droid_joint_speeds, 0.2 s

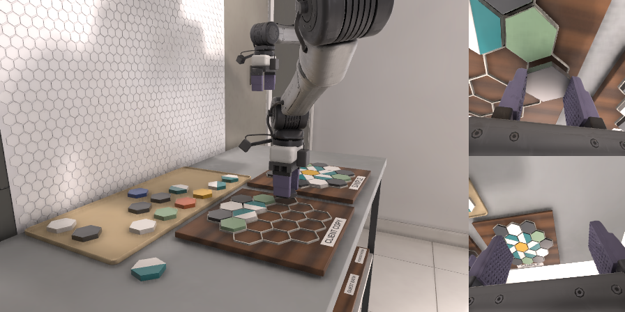R joints 14 57 -64 137 35 -88 71, 230 -230 266, 0 0 -100, 0 -100 0, 94. L joints -35 27 -47 104 -11 -63 57, 6 149 52, 0 0 -100, 1 -100 0, 47. Torso joints 678. Base. Camera -243 872 309, 46 -86 -23, -88 -47 0

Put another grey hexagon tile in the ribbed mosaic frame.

[0.00, 0.00, 0.00, 0.00, 0.00, 0.00, 0.00, 0.00, 0.01, -0.03, 0.00, -0.09, -0.01, 0.07, 0.01, 0.61, 0.000, 0.000, 0.000, 0.00]
